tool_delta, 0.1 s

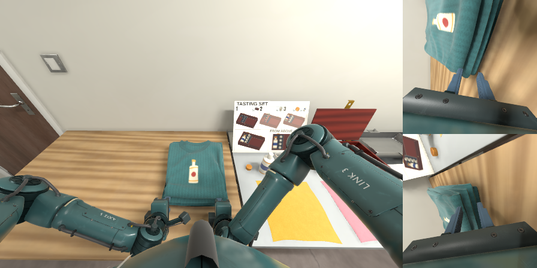R 68 563 241, 1 69 72, 0 72 -69, 34. L -131 564 248, -1 69 73, 0 73 -69, 33. Base. Head 0 40. Camera 644, 0 64 77, 100 0 0

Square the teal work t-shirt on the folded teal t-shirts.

R499506493496500500500 L499506494496500500500 B500500500
